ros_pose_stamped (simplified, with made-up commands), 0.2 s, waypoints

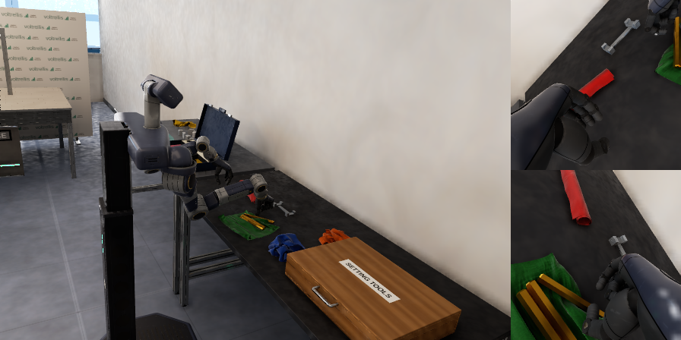R 568 27 883, 0 0 -100, 74 67 0, 12, tips 17 28 106, 17 66 108, 6 43 74, -10 40 66, -21 39 60. L 462 276 963, 0 0 -100, -99 15 0, 26, tips 15 -26 124, 21 -67 125, 4 -68 125, -13 -68 121, -28 -69 109. Base. Camera -312 -1577 1799, 43 83 -35, 90 -43 8
right_pose: {position: {x: 0.5679, y: 0.0271, z: 0.8828}, orientation: {x: -0.404, y: -0.915, z: 0.002, w: 0.001}}
right_gripper: {position: 0.0118}
right_thumb: {thumb_x: 0.0172, thumb_y: 0.0277, thumb_z: 0.1061}
right_index: {index_x: 0.0173, index_y: 0.0657, index_z: 0.1081}
right_middle: {middle_x: 0.0061, middle_y: 0.0434, middle_z: 0.0741}
right_ring: {ring_x: -0.0099, ring_y: 0.0401, ring_z: 0.0657}
right_little: {little_x: -0.0214, little_y: 0.0391, little_z: 0.0595}
left_pose: {position: {x: 0.4625, y: 0.2761, z: 0.9627}, orientation: {x: 0.651, y: -0.759, z: 0.001, w: 0.002}}
left_gripper: {position: 0.0261}
left_thumb: {thumb_x: 0.0153, thumb_y: -0.0264, thumb_z: 0.1241}
left_index: {index_x: 0.0210, index_y: -0.0675, index_z: 0.1255}
left_middle: {middle_x: 0.0041, middle_y: -0.0676, middle_z: 0.1251}
left_ring: {ring_x: -0.0127, ring_y: -0.0677, ring_z: 0.1214}
left_little: {little_x: -0.0277, little_y: -0.0694, little_z: 0.1089}
base: {forward: 0.0000, left: 0.0000, turn_left: 0.000}

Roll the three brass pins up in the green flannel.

right_pose: {position: {x: 0.5679, y: 0.0278, z: 0.8796}, orientation: {x: -0.404, y: -0.915, z: 0.002, w: 0.001}}
right_gripper: {position: 0.0121}
right_thumb: {thumb_x: 0.0170, thumb_y: 0.0282, thumb_z: 0.1063}
right_index: {index_x: 0.0170, index_y: 0.0658, index_z: 0.1081}
right_middle: {middle_x: 0.0060, middle_y: 0.0432, middle_z: 0.0746}
right_ring: {ring_x: -0.0099, ring_y: 0.0401, ring_z: 0.0658}
right_little: {little_x: -0.0215, little_y: 0.0393, little_z: 0.0597}
left_pose: {position: {x: 0.4624, y: 0.2762, z: 0.9627}, orientation: {x: 0.651, y: -0.759, z: 0.001, w: 0.002}}
left_gripper: {position: 0.0260}
left_thumb: {thumb_x: 0.0152, thumb_y: -0.0261, thumb_z: 0.1242}
left_index: {index_x: 0.0211, index_y: -0.0679, index_z: 0.1255}
left_middle: {middle_x: 0.0039, middle_y: -0.0680, middle_z: 0.1252}
left_ring: {ring_x: -0.0126, ring_y: -0.0685, ring_z: 0.1221}
left_little: {little_x: -0.0276, little_y: -0.0695, little_z: 0.1089}
base: {forward: 0.0000, left: 0.0001, turn_left: 0.000}
